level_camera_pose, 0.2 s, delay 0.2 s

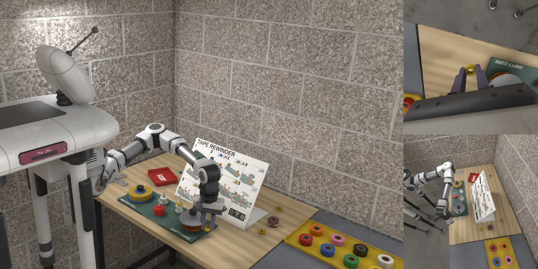R 53 883 1302, 1 100 0, -97 1 25, 22. Base. Camera 996, 1 36 93, 100 -3 0
R513721576501600500403501525022 B500500500

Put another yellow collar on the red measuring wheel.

R496716594500600500404500529000
